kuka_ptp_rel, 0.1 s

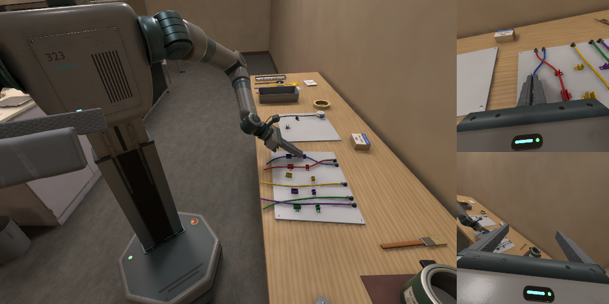R joints 47 26 -16 115 -82 66 -38, 581 -33 1333, 15 99 -7, 95 -12 28, 128. L joints -52 53 5 124 -23 -65 -76, 301 632 831, 53 62 -58, 76 -64 0, 4. Torso joints 811. Camera 785 -9 1418, -70 41 -59, 55 83 -7

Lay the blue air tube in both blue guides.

L: PTP_REL {A1 0.02, A2 -0.20, A3 -0.18, A4 -0.24, A5 -0.83, A6 0.33, A7 0.15}
L: GRIP(43.2)
